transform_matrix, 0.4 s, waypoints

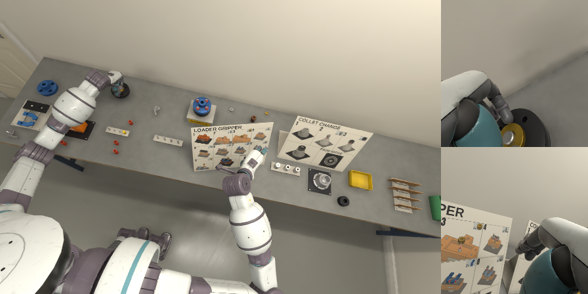R 567 -517 245, 30 -17 -94, 81 -48 35, 119, tips 21 -14 152, 30 130 154, 6 130 155. L 893 312 53, 0 5 -100, -99 -16 -1, 22, tips 24 -28 134, 25 -86 136, 9 -55 79. Base. Camera 231 -329 1169, 37 -3 -93, 20 -97 11
right matrix: 0.506 0.808 0.301 0.567 0.863 -0.477 -0.169 -0.517 0.007 0.345 -0.938 0.245; gripper: 0.119; thumb: 0.021 -0.014 0.152; index: 0.030 0.130 0.154; middle: 0.006 0.130 0.155
left matrix: 0.157 -0.988 -0.001 0.893 -0.986 -0.157 0.050 0.312 -0.049 -0.007 -0.999 0.053; gripper: 0.022; thumb: 0.024 -0.028 0.134; index: 0.025 -0.086 0.136; middle: 0.009 -0.055 0.079
base: 0.000 0.000 0.000

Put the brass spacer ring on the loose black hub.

right matrix: 0.506 0.808 0.302 0.568 0.863 -0.477 -0.169 -0.517 0.007 0.345 -0.938 0.246; thumb: 0.021 -0.013 0.152
left matrix: 0.157 -0.988 -0.003 0.893 -0.986 -0.157 0.050 0.312 -0.049 -0.005 -0.999 0.053; gripper: 0.024; thumb: 0.024 -0.027 0.134; index: 0.025 -0.087 0.136
